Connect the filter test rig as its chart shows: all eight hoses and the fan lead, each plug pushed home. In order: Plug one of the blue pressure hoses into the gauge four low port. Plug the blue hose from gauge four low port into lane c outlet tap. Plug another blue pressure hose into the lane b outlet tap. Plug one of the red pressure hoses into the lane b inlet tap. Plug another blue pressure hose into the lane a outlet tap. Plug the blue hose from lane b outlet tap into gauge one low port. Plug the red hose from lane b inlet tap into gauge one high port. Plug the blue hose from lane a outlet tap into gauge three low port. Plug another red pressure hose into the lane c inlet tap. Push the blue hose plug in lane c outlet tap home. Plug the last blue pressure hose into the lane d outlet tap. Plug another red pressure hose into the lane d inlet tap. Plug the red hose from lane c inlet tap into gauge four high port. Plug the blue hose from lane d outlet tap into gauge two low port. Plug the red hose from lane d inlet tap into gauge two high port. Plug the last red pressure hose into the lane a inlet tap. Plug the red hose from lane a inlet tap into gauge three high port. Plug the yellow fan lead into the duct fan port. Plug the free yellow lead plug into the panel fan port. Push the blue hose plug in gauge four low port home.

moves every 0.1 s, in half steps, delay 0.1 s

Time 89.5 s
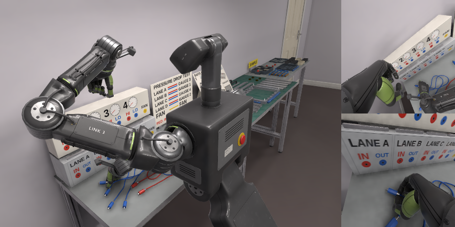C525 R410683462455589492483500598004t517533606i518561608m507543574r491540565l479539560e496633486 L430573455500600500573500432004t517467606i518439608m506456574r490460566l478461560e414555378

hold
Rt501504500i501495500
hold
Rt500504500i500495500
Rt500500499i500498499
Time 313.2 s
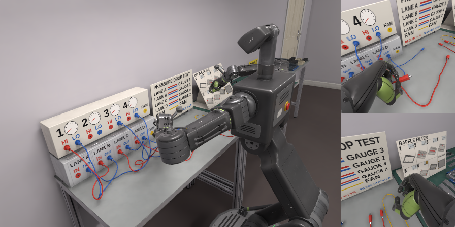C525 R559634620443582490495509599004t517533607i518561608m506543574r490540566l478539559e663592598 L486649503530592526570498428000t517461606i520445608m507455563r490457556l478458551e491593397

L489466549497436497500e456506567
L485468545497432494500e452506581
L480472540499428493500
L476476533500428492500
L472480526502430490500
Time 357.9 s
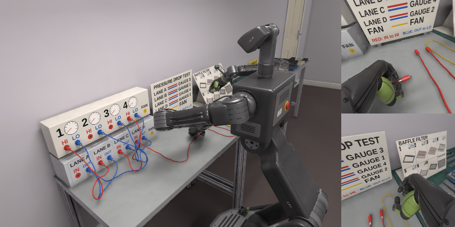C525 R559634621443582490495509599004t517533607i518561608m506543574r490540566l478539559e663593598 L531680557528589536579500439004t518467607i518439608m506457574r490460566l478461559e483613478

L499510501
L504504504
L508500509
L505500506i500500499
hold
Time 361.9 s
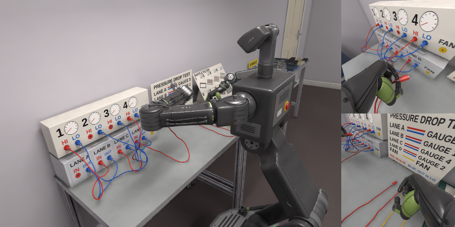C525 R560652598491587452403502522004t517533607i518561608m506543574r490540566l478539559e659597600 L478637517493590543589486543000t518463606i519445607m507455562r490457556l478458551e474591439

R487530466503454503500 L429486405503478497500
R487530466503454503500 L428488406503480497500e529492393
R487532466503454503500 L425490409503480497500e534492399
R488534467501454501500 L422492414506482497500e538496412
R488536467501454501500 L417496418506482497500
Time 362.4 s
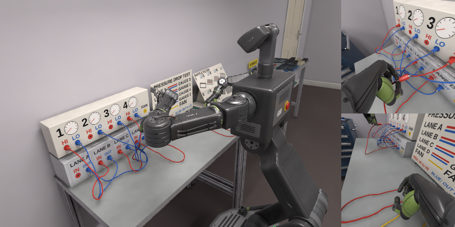C525 R557662589511588454402500478004t517533607i518561608m506543574r490540566l478539559e646604604 L458634492488588545579481559000t517463606i519445608m507455562r490457556l478458551e482590410

R487536468501454501500 L410498425504482499500
R485538470501454501500 L403502435504484499500
R484538471501456501500e429522504 L397504449504484499500t501494497i501506497
R485538473501458501500 L392508464506486500500t501492496i501507496
R489530480501466501500 L392510484506488500500t501491496i501508496
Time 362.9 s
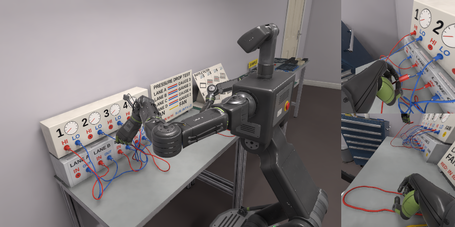C525 R553673581529589464422499437004t517533607i518561608m506543574r490540566l478539559e627611605 L427636475482586547568476569000t518462606i519445607m507455562r490457556l478458551e487591402

R495522486503476500500 L391514504504490499500t501490495i502509495
R497510491503486500500 L399516524503492500500t501489494i502510494
R500504497 L410518541t502488493i503511493e459500579
L431514546
L458508540
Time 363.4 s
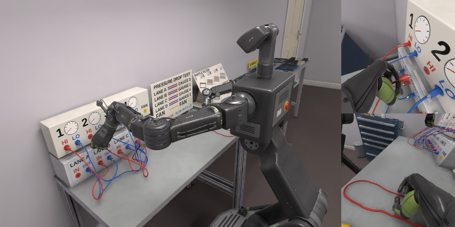C525 R552676580532589468428500430004t517533607i518561608m506543574r490540566l478539559e622613604 L403641481481586548564474572000t517462606i519446607m507455562r490457556l478458551e479592418

L479504528
L494498514
L501498504t501492496i502508496
Lt501493497i501507497
Lt501495498i501505498
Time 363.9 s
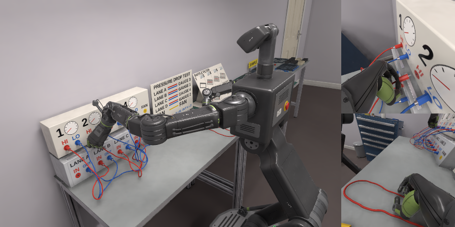C525 R552676580531589468428500431004t517533607i518561608m506543574r490540566l478539559e622613604 L400642485480585548564474572000t517462606i519446607m507455562r490457556l478458551e477592423

hold
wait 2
L503496500
hold
R506498500 L506494503
hold
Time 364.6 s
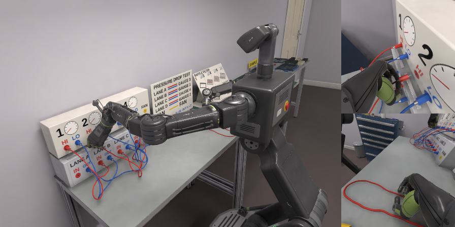C525 R552676580532589468428500431004t517533607i518561608m506543574r490540566l478539559e622613604 L400642485481585548565474572000t517463606i519445608m507455562r490457556l478458551e477592423

R504500502
hold
hold
hold
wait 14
L497496508
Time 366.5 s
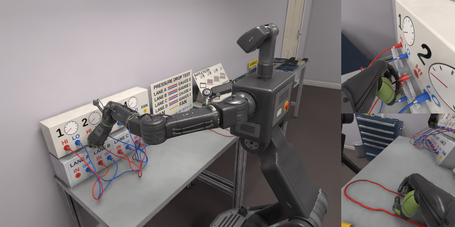C525 R552676580531589468428500431004t517533607i518561608m506543574r490540566l478539559e623613604 L400641485480585548565474572000t517463606i519445608m507455562r490457556l478458551e477592423

L491496514
L490496515
L493496510
L497492506
L500486503
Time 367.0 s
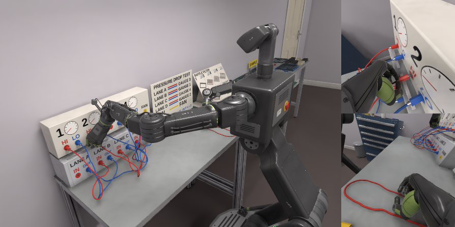C525 R552676580531589468428500431004t517533607i518561608m506543574r490540566l478539559e623613604 L397641488481586548564474572000t517463606i519445608m507455562r490457556l478458551e476592427

L500482503t501493496i501507496
L501482504t501492496i501508496
Lt502490495i502509495
Lt502489494i502510494
Lt502488494i502512493
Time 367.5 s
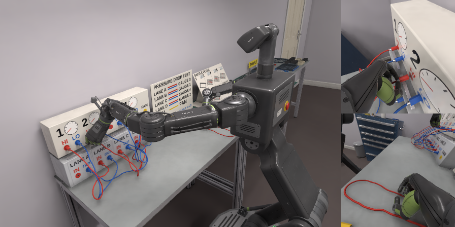C525 R552676580531589468428500431004t517533607i518561608m506543574r490540566l478539559e622613604 L397639488481586548564474572000t517462606i519445608m507455562r490457556l478458551e476592427

L500492503t502488493
Li502512492
hold
hold
hold
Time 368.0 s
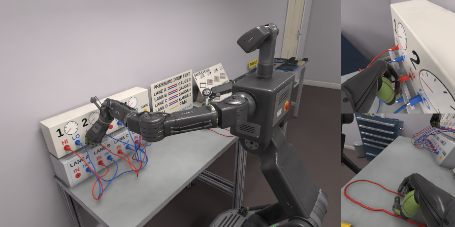C525 R552676580531589468428500431004t517533607i518561608m506543574r490540566l478539559e622613604 L397639488481586548564474572000t516461605i519445608m507455562r490457556l478458551e476592427

hold
L500492508
L500490514
L497488517
R501498501 L492490518
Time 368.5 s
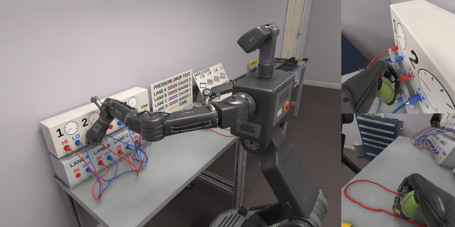C525 R553676580531589468428500431004t517533607i518561608m506543574r490540566l478539559e622613604 L397639489481586548564474572000t516461605i519445608m507455562r490457556l478458551e475592429

L491490522
L491490522
L492490524
L492490521
hold
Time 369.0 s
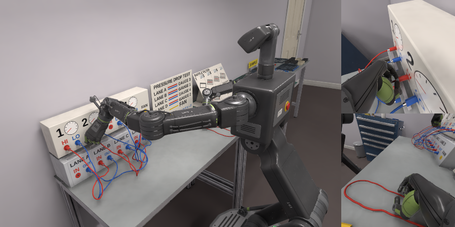C525 R553676580531589468428500431004t517533607i518561608m506543574r490540566l478539559e622613604 L396639490481586547563474573000t515460604i519445608m507455562r490457556l478458551e475592431

L495488518
L498490513
L504492507
L507492502
L509494497
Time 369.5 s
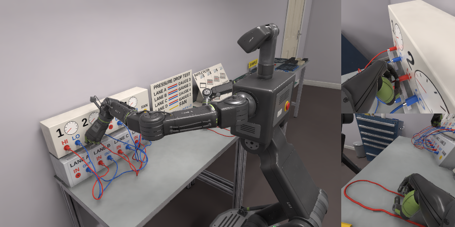C525 R552676580532589468428500431004t517533607i518561608m506543574r490540566l478539559e622613604 L396639490480586548564474572000t516460604i519445608m507455562r490457556l478458551e475592429

L509494497
hold
hold
hold
hold
R500504497
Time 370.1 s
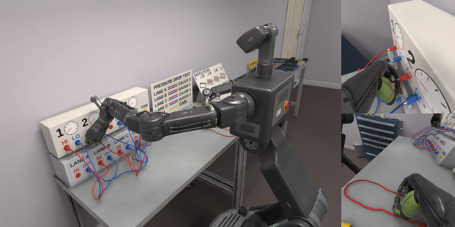C525 R552676580532589468428500431004t517533607i518561608m506543574r490540566l478539559e623613604 L396639490481585548565474572000t517460605i519445608m507455562r490457556l478458551e475592428

R497508494
R497510494
R497512494
R496514493
R496516493 L506494497
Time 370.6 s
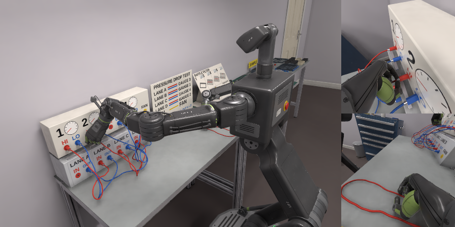C525 R551679579532589468428500431004t517533607i518561608m506543574r490540566l478539559e621615604 L397639489481585548565474572000t517460605i519445608m507455562r490457556l478458551e475592428

R497514494
R499512496
R500508497
hold
R504502499
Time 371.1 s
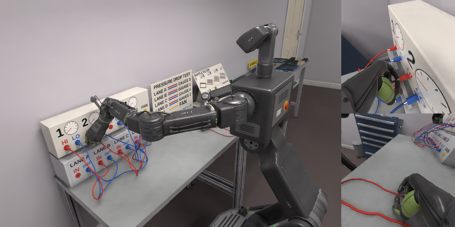C525 R550682578531589468428500431004t518533607i518561608m506543574r490540566l478539559e619616603 L397639489481585548565474572000t517460605i519445608m507455562r490457556l478458551e475592428

Rt500505500i501495500
hold
Ri500495500
Ri500495500
Ri500495500
Rt499501500i500495500
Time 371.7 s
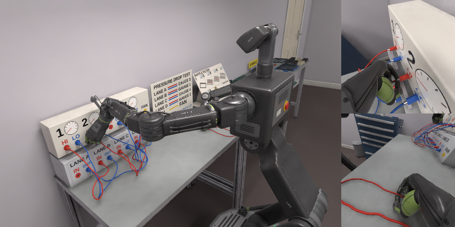C525 R550682578531589468428500431000t518537606i519555608m506543574r490540566l478539559e619616603 L397639489481585548565474572000t517460605i519445608m507455562r490457556l478458551e475592428

Rt499502500i500495499
Rt499504500i501495499
hold
Rt500502498i501497498
Rt500508496i501492495m500500498r500501498l500500498
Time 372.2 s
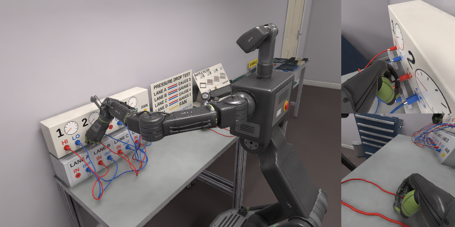C525 R549682578531589468428500431000t519538607i519552609m506543574r490540566l478539559e619616603 L397639489481585548565474572000t517460605i519445608m507455562r490457556l478458551e475592428

Rt500512493i502488492m500500497r500500497l501500497
Rt501514492i503487491m500500497r500500497
R504496499m500500497r500500497l501501497
R504490499m500500497r500500497
R504490499t500512493i502489493m500500497r500500497l500501498
Rt500508495i501492495m500500497r500500497l500500498
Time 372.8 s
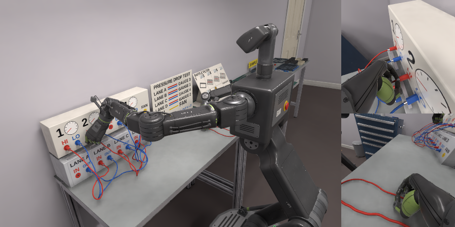C525 R550681578532589468428500431000t518538607i519552608m506543569r490540561l479540555e620616603 L397639489481586548565474572000t517460605i519445608m507455562r490457556l478458551e475592428

R503496500t500507496i501494496m500500497l500500498
Ri499494496m500500497r500501497l500501498
Rm500500497l500501498
hold
Rm500501498r499501499l500501499
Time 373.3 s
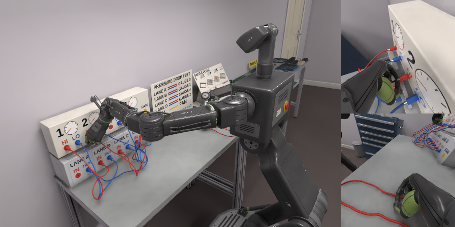C525 R550681578532589468428500431000t518538607i519552608m506543565r491541557l479541552e620616603 L397639489481585548565474572000t517460605i519445608m507455562r490457556l478458551e475592428

hold
Rt500504497i501497497m500500502r500500501l500500501
Rt500499499i500504499m500499507r500499504l501499503
Rt499495499i499509499m500499506r500499508l501497506
Ri498509500l501498507
Ri499506500m500500502
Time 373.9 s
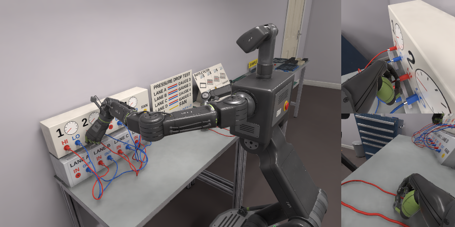C525 R550681578532589468428500431002t517534606i518559607m506543570r490540563l479539557e620616603 L397639489481585548565474572000t517460605i519445608m507455562r490457556l478458551e475592428

Rm500500502r500500502l500500502
R504502499m500500502r500500502l500500501
R504506499m500500502
R503508500m500500502
R503508500
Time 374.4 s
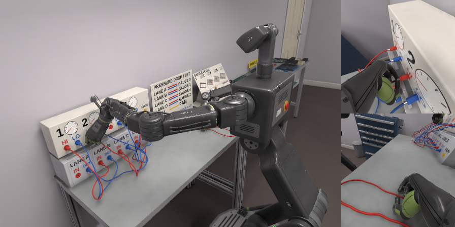C525 R550682578532589468428500431004t517533606i518562607m507543573r490540566l479539560e619616603 L397639489481585548565474572000t517460605i519445608m507455562r490457556l478458551e475592428

R503498500m500501502 L504496499
Rt500500501
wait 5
R504500499
Rt500504500i500496500
R503502500
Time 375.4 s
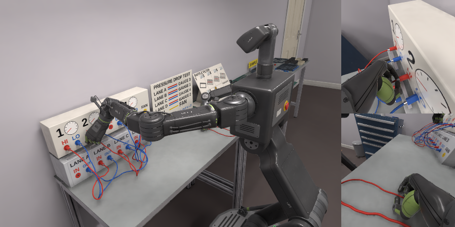C525 R550682578532589468428501431004t518534606i518561607m507544574r490540566l479539560e619616603 L396639489481585548565474572000t517460605i519445608m507455562r490457556l478458551e475592429

Rt500504500i501496500
Ri500496500
Ri500496500
Rt499501500i500496500
Rt499502500i500496500
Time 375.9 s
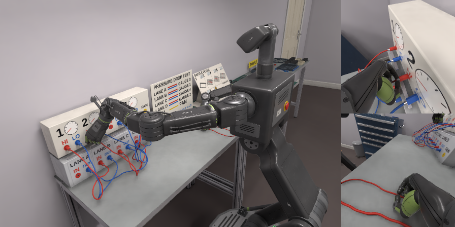C525 R550682578532589468428500431000t518537606i519555607m507544574r490540566l479539560e619616603 L396639489481585548565474572000t517460605i519445608m507455562r490457556l478458551e475592429

Ri500496500
Rt499503501i500496500
Rt499504500i500496499
Rt499505500i501495499
Rt500505497i501495497m500500499r500500499l500500499
Rt501509494i502491494m500500497r500500497l500500497
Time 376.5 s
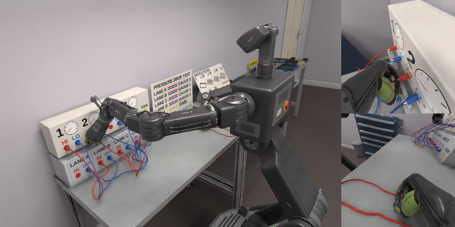C525 R549682578531589468428500431000t518538607i519552609m507544574r490540566l479539559e619616603 L396639489481585548565474572000t517460605i519445608m507455562r490457556l478458551e475592429

Rt501514491i503487491l501500497
R506500500m500500497r500500497
R506492500m500500497r500500497l501501497
R504486499m500500497
R501486499t501512493i502489493m500500497r500500497
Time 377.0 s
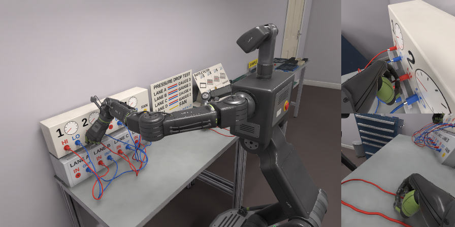C525 R550681578532589468428501431000t518538607i519552608m507544569r490540561l479540555e620616603 L396639489481586548564474572000t517460604i519445608m507455562r490457556l478458551e475592429

Rt500508495i501492495m500500497r500500497l500500498
Rt500507496i501494496m500500497l500500498
Ri499494496m500500497r500501497l500500498
Rm500500497l500501498
hold
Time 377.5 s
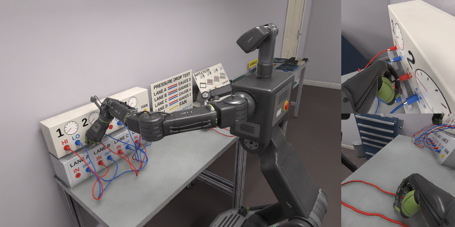C525 R550680578532589468428500431000t518538607i519552608m507544565r490541557l479540552e620616603 L396639489481585548565474572000t517460604i519445608m507455562r490457556l478458551e475592428

Rm500501498r500501499
R501498499499502501500l500501500
R498498489499508501500r499501499
R489496477499518499500r499501499
R480496464500528500500
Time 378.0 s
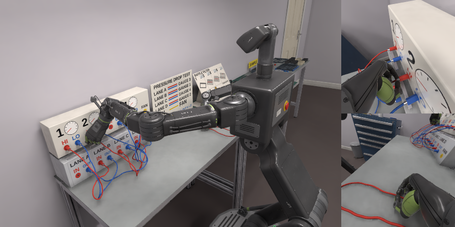C525 R548680575529589465423500436000t518538607i519552608m507545563r490542556l478542551e621616603 L396639489481586548564474572000t517460604i519445608m507455562r490457556l478458551e475592428

R473496454499536501500
R472496452499540501500r500501500
R470496457500542500500t500508496i501493496e508492503
R471498461500542500500t500507496e504488504
R470498462501542501500
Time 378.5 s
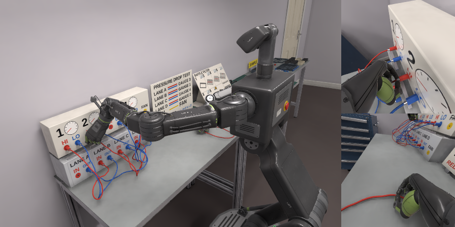C525 R539680563515589457405500468000t518538607i519552609m507545563r490543556l478542551e624615604 L396639489481585548565474572000t517460604i519445608m507455562r490457556l478458551e475592429

R470498462500542500500t501508495i502492495
R470498462499542501500
R471498461499540501500t500507496i501493496e483506497
R470498462499538501500e488536487
R466500461500540500500
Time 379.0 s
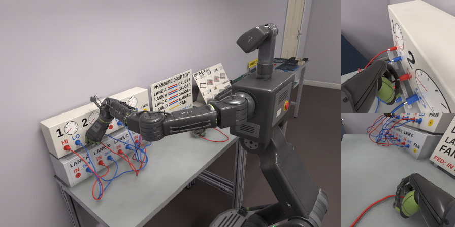C525 R529680553498589454400500505000t518538607i519552609m507545563r490543556l478542551e621616603 L396639489481585548564474572000t517460604i519445608m507455562r490457556l478458551e475592429

R460502461500540500500
R459500462500540500500t501509495i502492495
R461500465500536500500t501510494i502491494
R471500472501528501500t501512493i502490493
R481500482501520501500t501510494i502491494
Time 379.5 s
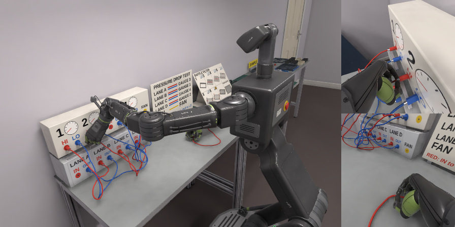C525 R518681543483589458407500536000t518538607i519552609m507545563r490543556l478542551e615633594 L396639489481585548564474572000t517460604i519445608m507455562r490457556l478458551e475592429

R490500490t500507495i501494495m500500501r500500501l500500501
R499500496500504500500t500500498i500503498m500499506r500498504l501499504
Rt500493500i499510499r500498508l501498506
R503496500t500491502i499512500m499499509r500499504l501498506 Lt502490495
R504478502t499492502m499500506r500500502 Lt502492496i502510494m500501502r500500501l500501501
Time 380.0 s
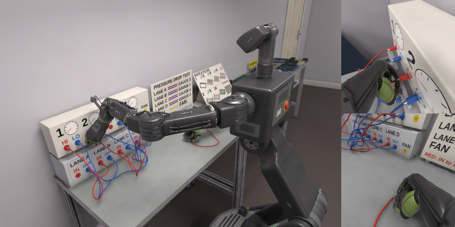C525 R517681541481589459409500541004t518533607i518560607m507544569r490541563l479540557e613635592 L396639489481586548564474572000t517460604i519445608m507455562r490457556l478458551e475592429

R505450506t499497499m500500505r500500502l500499502e495472518 Lt501501500i500501498m500501506r500503503l500500503
R513422523m500500502e505452531 Lt501508502i499493500m500503508r500503506l501502507
R526404542t500502499i500497500r500499503l500500501e522438537 Lt500510503i499491500m500502507r500501505l501501504
R536400559499500501500t501503499i500498499e543430539 L516486488t500509502i499491500m500500506r500500504l500501502
R545408571t501501500i500499500e561430536 L533474471t500504500i500496500r500500502l500500502
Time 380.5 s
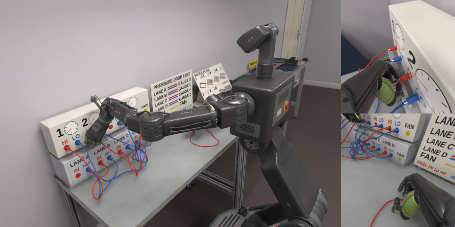C525 R521661550480589459409499542007t517531606i518563608m506543574r490540566l478539559e618622600 L398638489481585548565474572007t518470607i518436608m507458572r490459562l478460556e476592427

R551422581497502500500t500502499i500497499e576432528 L563466462500502500500r500500502
R557430587497504500500t500499500i500499500e587434520 L594462463501506501500i500501500r500500502
R562440592499504501500t500502499i500497499e593438508 L615466479500510503500r500500502
R565450595497504503500t500500501i500500501 L622474498497516503500t500498500i500502500r500500502l501501501
R564456599496504501500t500502499i500497499 L620484519496520501500t500498499
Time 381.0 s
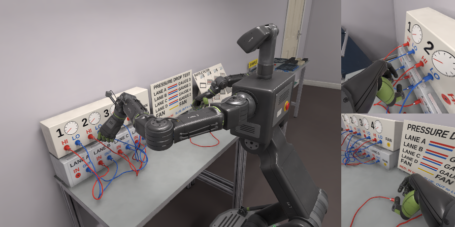C525 R536643574478588457411499545004t518533605i518561607m506543574r490540566l478539559e643605604 L423629482482585549570476567009t518470606i518436608m507457574r490460565l479460559e483590408

R565464601497504500500t500500501i500500501 L618490535496522501500t500499500
R568468601497504500500 L613496550494526503500t500498499i500503499
R571474601497504500500 L606502562494528503500t500500501i500501500
R571476601499506501500 L598506572494532503500t500498499i500503499e479498542
R569480600e527484485 L593510578494534505500t500500501i500500501e476496553
